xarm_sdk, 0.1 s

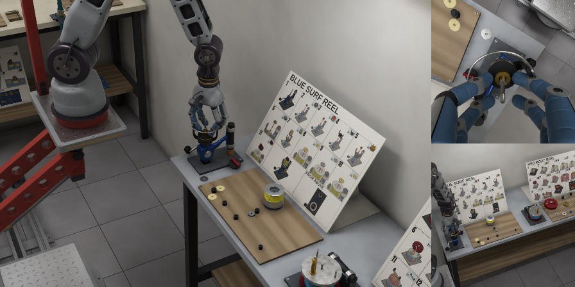R 568 -220 123, 0 0 -100, -50 86 0, 25, tips 19 -21 147, 18 21 147, -18 20 147, -18 -20 147. Base. Camera -119 -1538 1105, 39 72 -58, 88 -47 1
arm.set_servo_cartesian([567.6, -220.2, 123.2, 179.8, 0.1, -149.9])
arm.set_gripper_position(172)
arm.move_thumb(18.7, -20.9, 146.9)
arm.move_index(18.4, 20.6, 146.8)
arm.move_middle(-18.4, 20.4, 146.6)
arm.move_ring(-18.4, -20.2, 146.6)
base.move(0.0, 0.0, 0.0)

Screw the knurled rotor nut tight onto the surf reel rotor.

arm.set_servo_cartesian([566.3, -218.3, 121.2, 179.8, 0.1, -141.9])
arm.set_gripper_position(173)
arm.move_thumb(18.7, -20.4, 146.8)
arm.move_index(18.4, 20.9, 146.2)
arm.move_middle(-18.4, 20.7, 146.7)
arm.move_ring(-18.4, -20.7, 146.2)
